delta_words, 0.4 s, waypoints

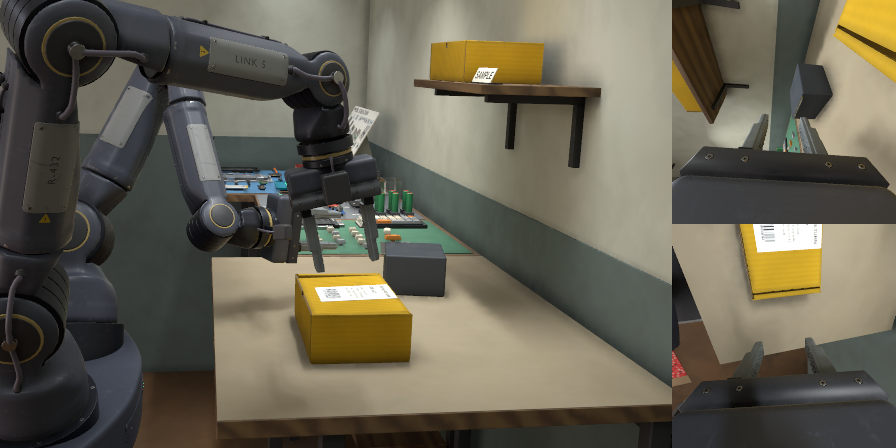R 20 236 1005, 21 98 3, 97 -21 14, 60. L 0 279 1385, 84 11 53, -9 99 -6, 44. Base. Camera 404, 1 19 98, 100 -3 0

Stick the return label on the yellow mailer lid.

R right 2 up 3 near 18 tipaway 0 L right 0 B500500500
